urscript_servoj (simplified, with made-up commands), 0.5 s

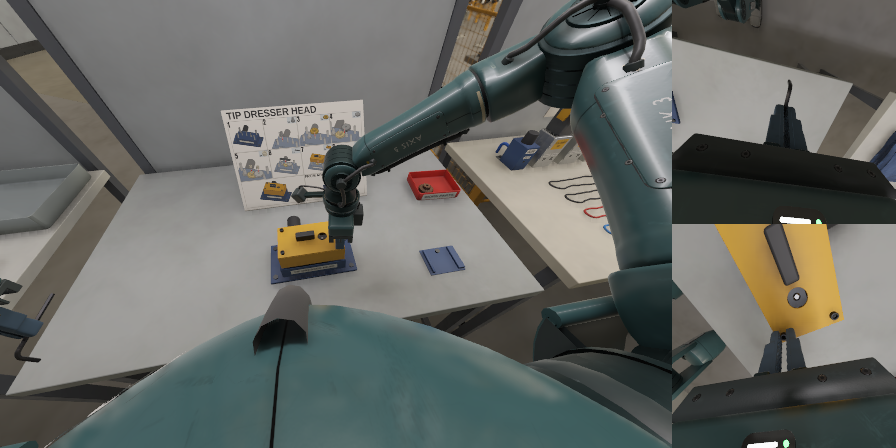R joints 110 19 -128 106 -79 55 -2, 409 -76 962, 0 0 -100, 98 -18 0, 8. L joints 90 103 -89 129 -89 91 -154, 276 422 1048, 0 0 -100, -1 100 0, 4. Torso joints 474. Base. Head -10 50. Camera 105 -13 1398, 63 -11 -77, -17 -99 0
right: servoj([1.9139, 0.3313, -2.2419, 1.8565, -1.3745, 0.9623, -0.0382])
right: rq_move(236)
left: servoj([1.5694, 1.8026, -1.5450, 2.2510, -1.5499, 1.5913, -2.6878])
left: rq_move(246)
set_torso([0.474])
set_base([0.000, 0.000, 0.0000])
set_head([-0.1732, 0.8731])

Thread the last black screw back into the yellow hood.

right: servoj([1.9103, 0.3283, -2.2405, 1.8547, -1.3759, 0.9620, 1.1035])
right: rq_move(254)
left: servoj([1.5699, 1.8012, -1.5444, 2.2499, -1.5492, 1.5923, -2.6876])
left: rq_move(254)
set_base([0.000, 0.000, 0.0004])
set_head([-0.1749, 0.8720])
